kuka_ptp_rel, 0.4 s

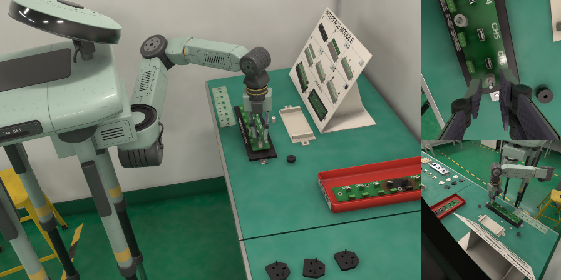R joints -74 108 73 123 65 93 -120, 596 53 83, 1 0 -100, 93 -37 1, 21. Torso joints 569. Base. Camera 253 -1074 939, 13 79 -59, 96 -24 -11

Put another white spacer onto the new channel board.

PTP_REL {A1 -1.04, A2 -1.34, A3 3.09, A4 -12.59, A5 3.52, A6 2.99, A7 7.63}
